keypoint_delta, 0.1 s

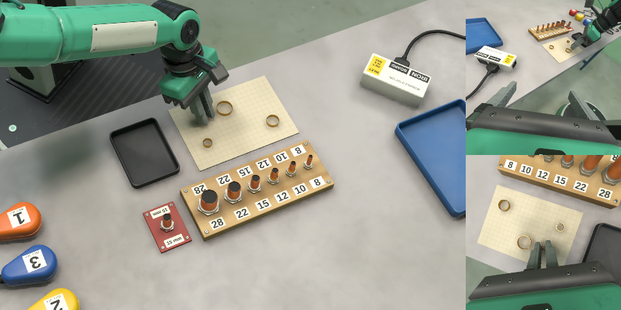R 30 1172 774, 30 93 -20, -57 0 -82, 10. L 273 1080 1040, -28 61 -74, -95 -5 31, 110. Camera 1190, 6 86 51, 100 -7 0

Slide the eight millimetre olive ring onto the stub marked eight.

R500503500497499497502499504 L500500500
